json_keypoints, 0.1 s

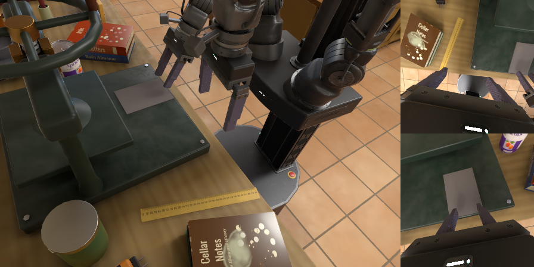R 508 -59 81, 46 4 -89, 10 -99 0, 54. L 493 235 234, 0 0 -100, 0 -100 0, 110. Camera 735 571 637, -34 -53 -78, -90 42 10
{"right": {"points": [452.7, -64.6, 188.0, 504.0, -22.6, 81.4, 511.5, -96.1, 81.6]}, "left": {"points": [493.3, 235.1, 354.3, 493.3, 170.2, 234.3, 493.2, 300.2, 234.3]}}

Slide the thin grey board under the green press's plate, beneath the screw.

{"right": {"points": [455.7, -59.2, 165.9, 510.5, -15.8, 61.6, 518.7, -89.2, 61.5]}, "left": {"points": [493.1, 235.1, 354.3, 493.2, 170.1, 234.3, 493.1, 300.1, 234.3]}}
